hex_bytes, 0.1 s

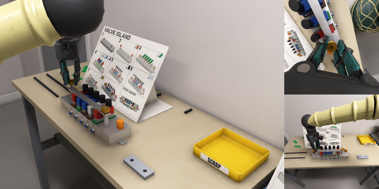R -268 436 1003, 0 100 1, -100 0 1, 25. Camera 570, 0 45 89, 100 0 0

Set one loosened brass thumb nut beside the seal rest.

7F58297A98007F6A48FFF
